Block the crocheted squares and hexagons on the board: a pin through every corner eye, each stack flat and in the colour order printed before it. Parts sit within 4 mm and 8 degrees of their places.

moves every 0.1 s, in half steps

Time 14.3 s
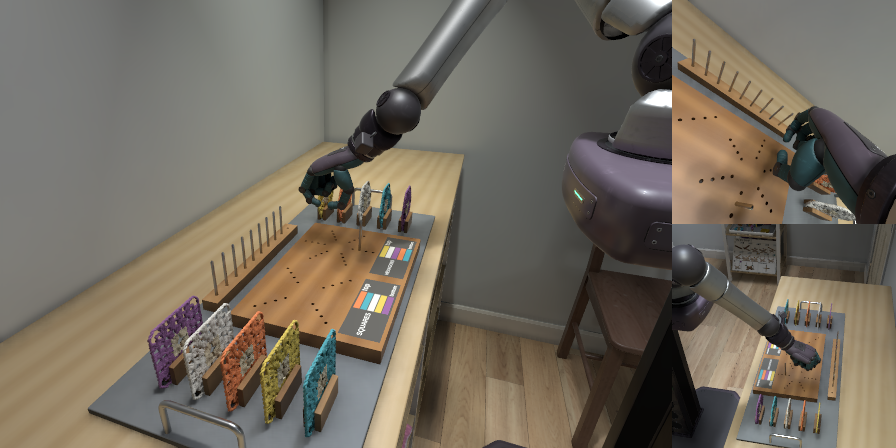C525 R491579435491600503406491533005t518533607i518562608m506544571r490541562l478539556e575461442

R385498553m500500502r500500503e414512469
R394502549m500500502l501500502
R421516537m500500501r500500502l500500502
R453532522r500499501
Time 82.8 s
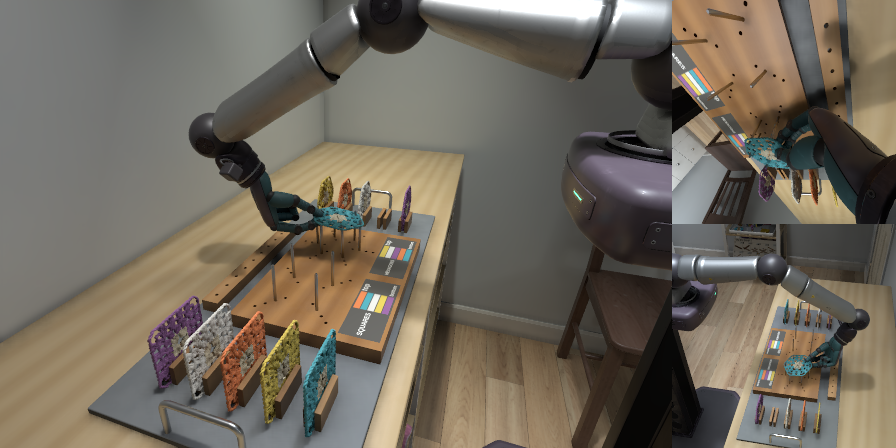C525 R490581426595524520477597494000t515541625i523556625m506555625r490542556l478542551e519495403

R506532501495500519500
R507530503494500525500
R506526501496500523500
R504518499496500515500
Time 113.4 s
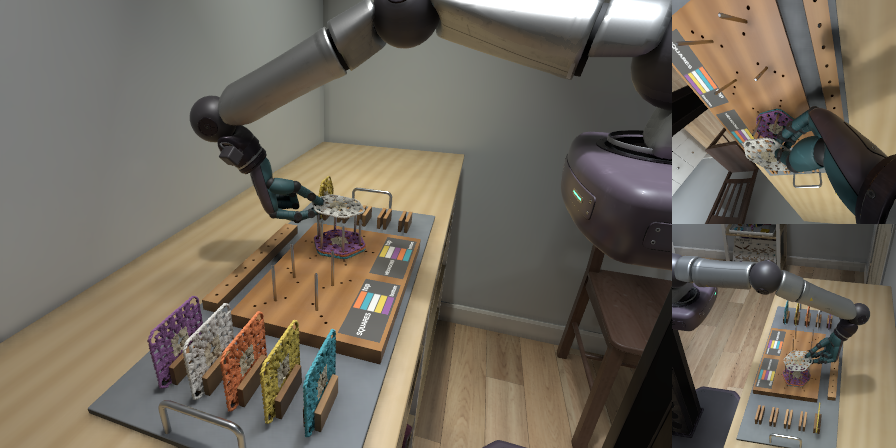C525 R490574427595526518474597495000t515539624i523554626m506554625r490542556l478542551e525493415

hold
hold
hold
R504498501
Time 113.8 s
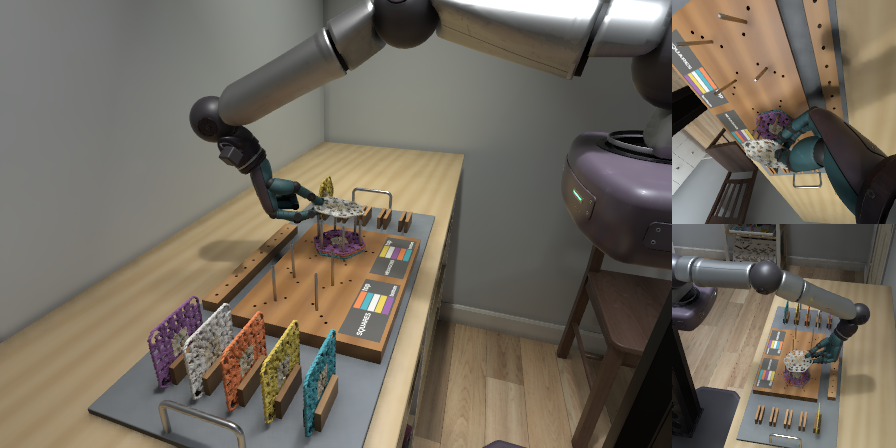C525 R490574427595526518474597495000t514539625i523554625m507554625r490543556l478542551e525493415

hold
R503500504
R502500502
hold
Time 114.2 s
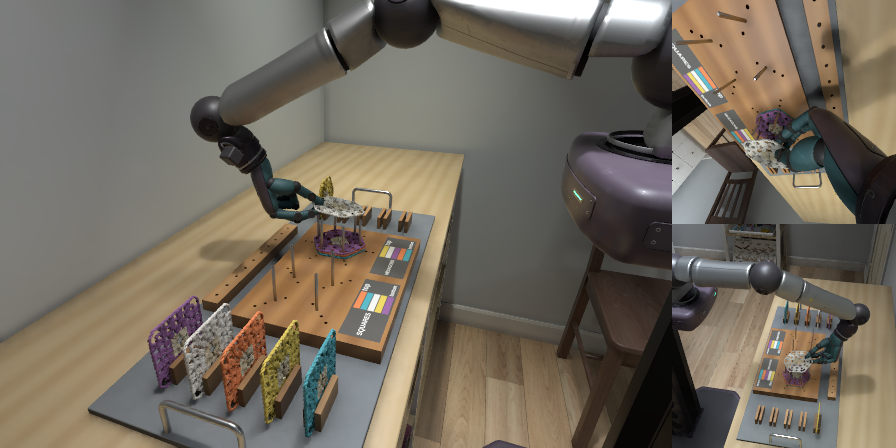C525 R490574427595526518474596495000t514539625i523554625m507554625r490543556l478542551e525493415

hold
R504508499502502500500
R506518499504504499500
R506526497
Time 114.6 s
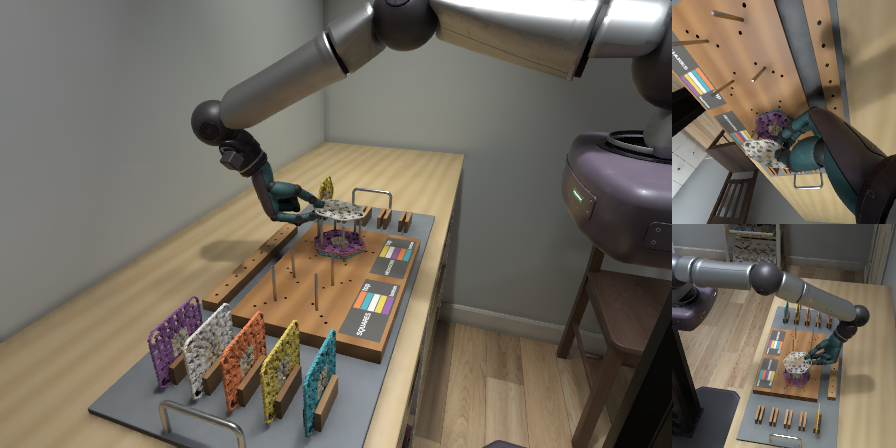C525 R490576427595526517475597497000t514539625i523554625m507554625r490543556l478542551e525494415

R504526497
R502526500
R502528502500500502500
R502530502501500506500
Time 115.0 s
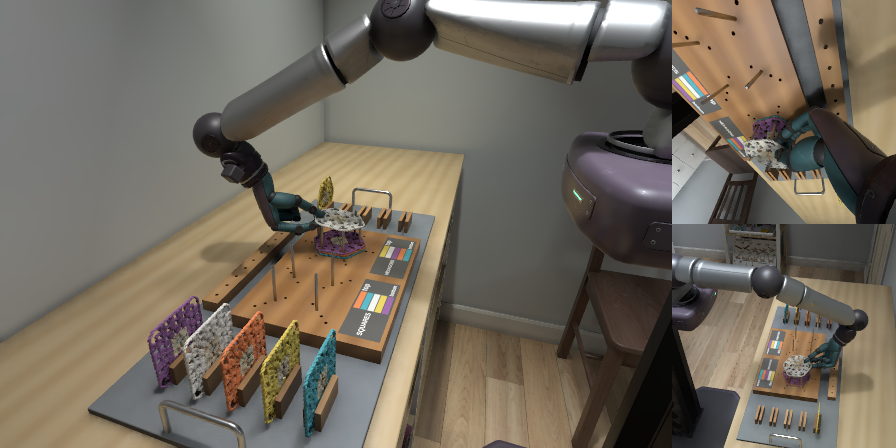C525 R490582427595526517474597497000t514539625i523554625m507554625r490543556l478542551e524497415

R504530499499500508500
R504526499498500511500t503518493i498492496
R504522499498500511500
R502514500
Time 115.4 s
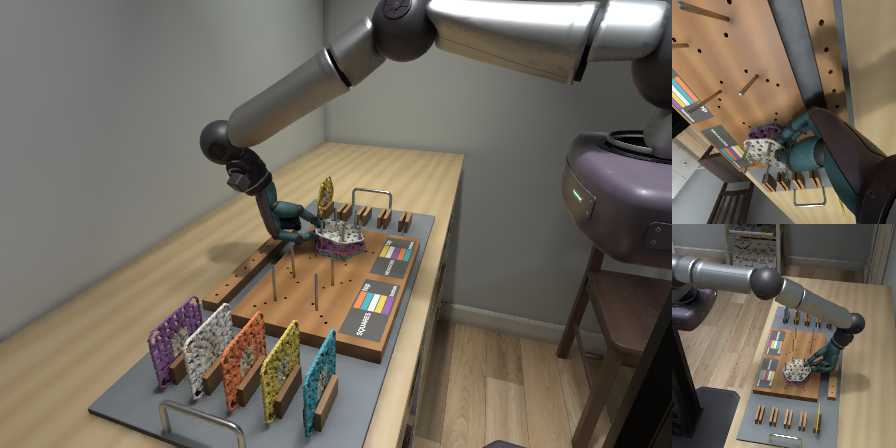C525 R490587426593531517469595496000t515539624i523554625m507554625r490543556l478542551e525497416

hold
hold
hold
R507498503497500517500t502513496i499493498m499494498e521472529
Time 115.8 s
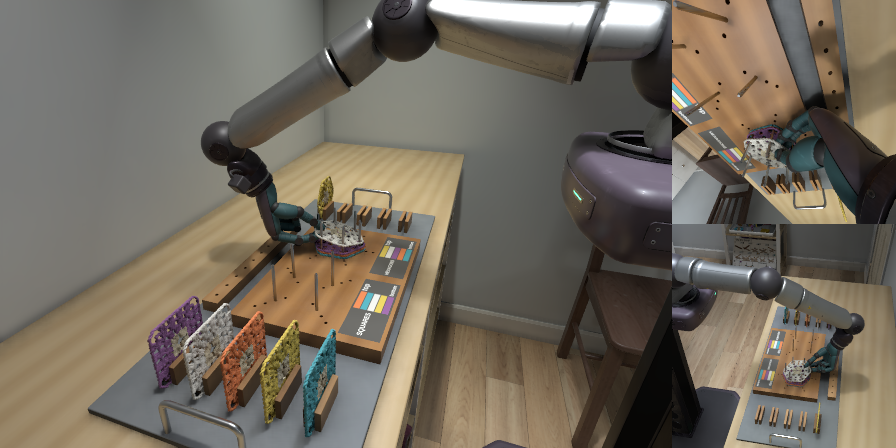C525 R490587426593532517468595496000t515539624i523554625m507554625r490543556l478542551e525497416

R509498505493498532500t501505498i500498499m500498499
R507496505491498544500t500499500i500501500m500501500
R502496500489498546500t500497500i500503500m500503500
R485500496489500546500t500495500i500505500m500505500
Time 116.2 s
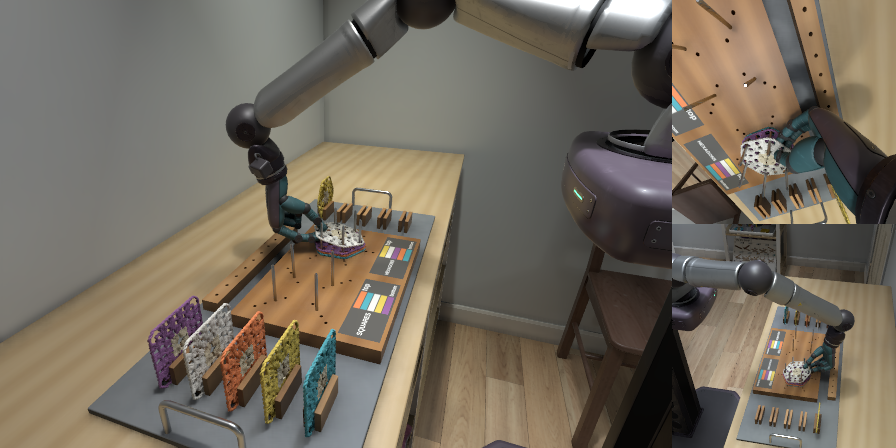C525 R490588427584552516448585492004t515537625i523556625m507556626r490543556l478542551e533486425

R477504494489500544500t500494500i500506500m500506500r500498503l500499504
R488506498489498544500t500496500i500504500m500504500r500497504l500499503e554470544
R508504501489498544500t500499500r500498506l501498505
R523500504489498544500l500500503
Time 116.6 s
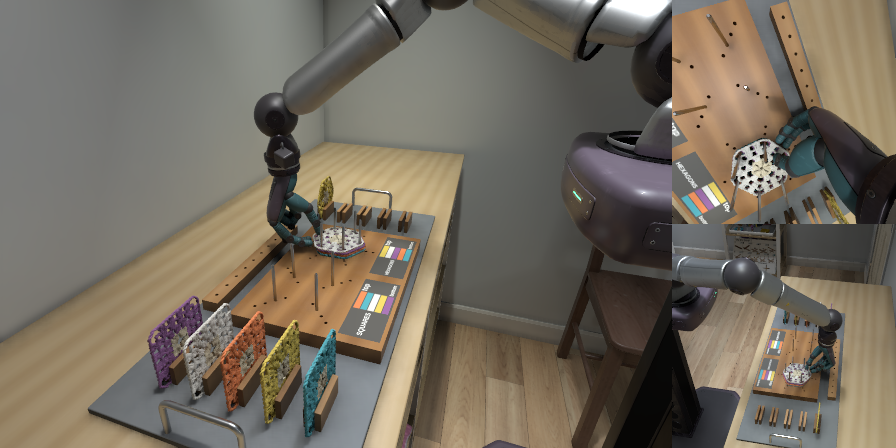C525 R488590427563576512425565486015t515532625i523561625m507562625r490540562l478540555e543479432

R521496503491500542500l500500503
R504480499495502531500r500500502
R487462496497504521500r500500502l501500502
R485440496500510522500r500500502
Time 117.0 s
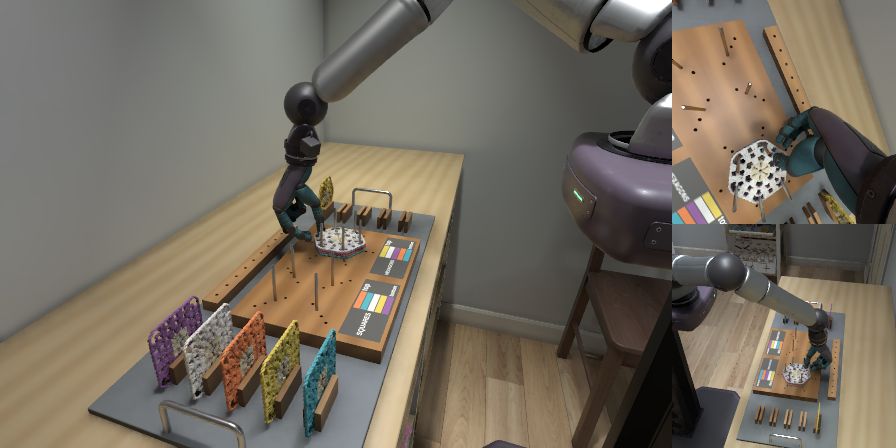C525 R487586426548587509414549485014t515532625i523562625m507562625r490540564l478540558e553472437

R494428499500518528500r500500502
R504424512499522535500l500499501e566428497
R510432527496524537500e574442506
R513454559492524540500e585470527
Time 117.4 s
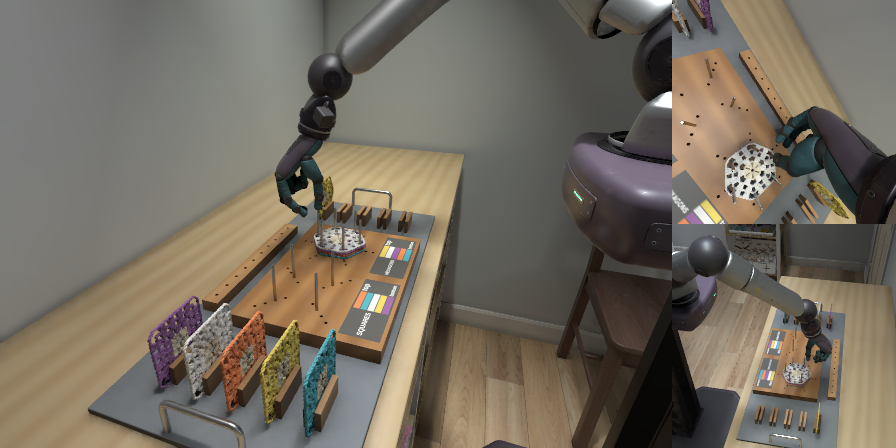C525 R487575428532595505406533495014t515532625i523562625m507562625r490540566l478539559e563460436

R516472589490524540500e592498544
R520488612492526538500e593520552
R522494624496526537500e589530549
R523496628504526536500
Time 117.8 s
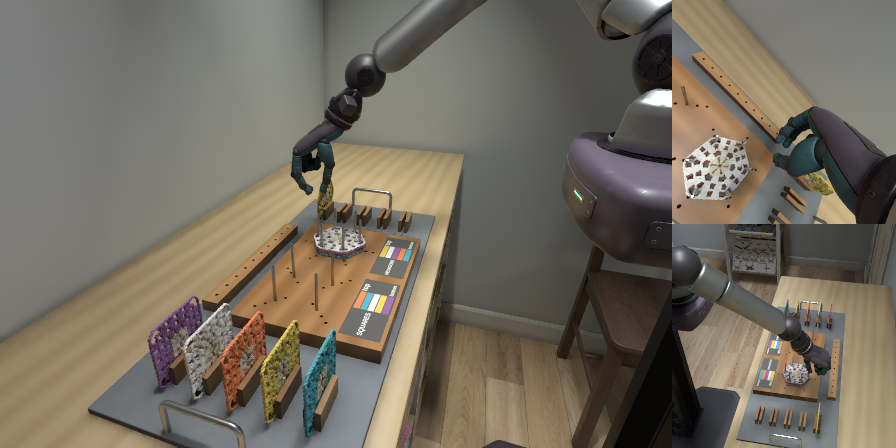C525 R489572448506600497401506512014t515532625i523562625m507562625r490540566l478539559e579461444

R523498630510526535500
R521496628514526534500
R520500624514524534500
R519514604511520531500
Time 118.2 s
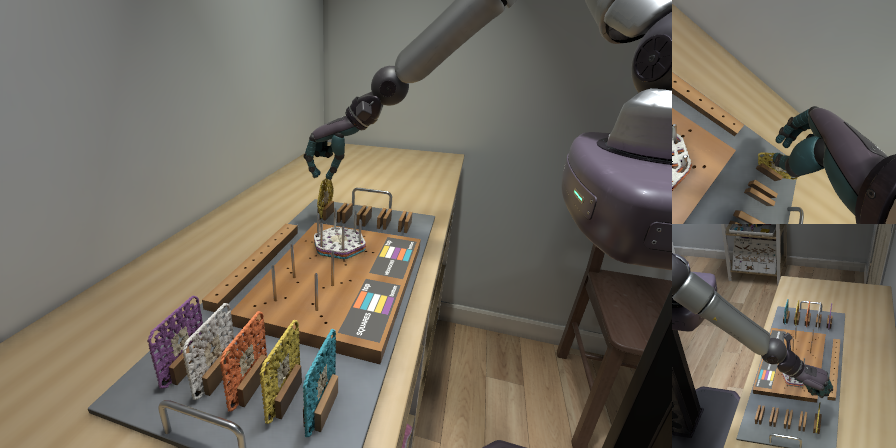C525 R491572469488599504404487525014t515532625i523562625m507562625r490540566l478539559e588464447

R515530581506516523500
R510544549502510514500
R504546524
R503534506503502504500
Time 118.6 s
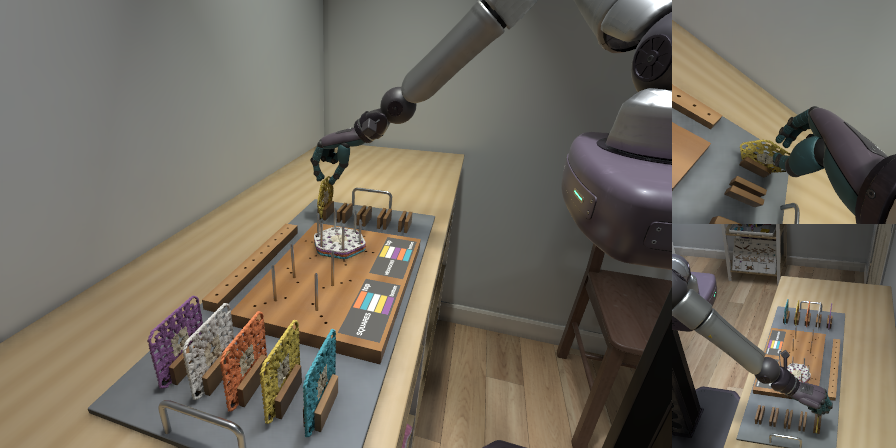C525 R493579481477597507408476532014t515532625i523562625m507562625r490540566l478539559e590471451

hold
hold
hold
hold
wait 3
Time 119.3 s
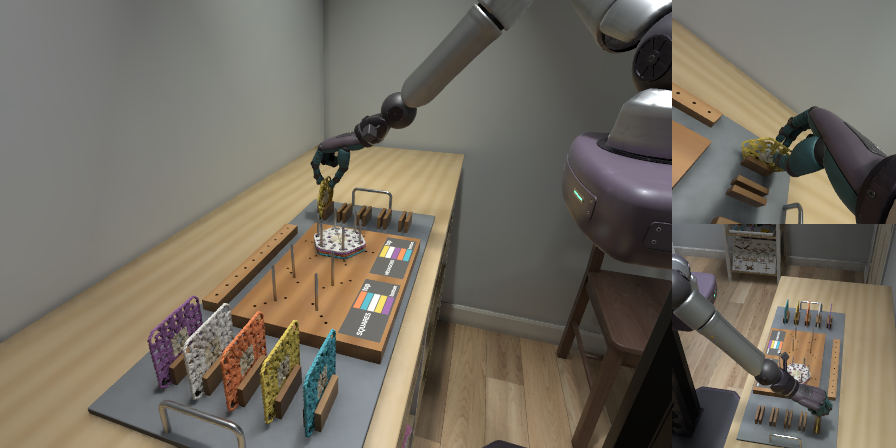C525 R493580481477597508408475532014t515532625i523562625m507562625r490540566l478539559e587472451

R499498496
hold
hold
hold
Rt500506500i501496500m500495500
